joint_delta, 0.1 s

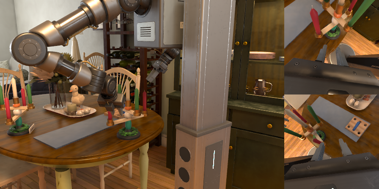R joints 52 44 -83 133 -46 -38 -98, 373 -87 281, 26 59 -77, 92 -39 0, 48. L joints 8 67 -101 135 36 -31 -164, 195 232 185, 43 -48 -76, -75 -66 0, 30. Torso joints 906. Base. Camera -740 749 525, 79 -56 -23, -58 -82 0

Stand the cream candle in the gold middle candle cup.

done
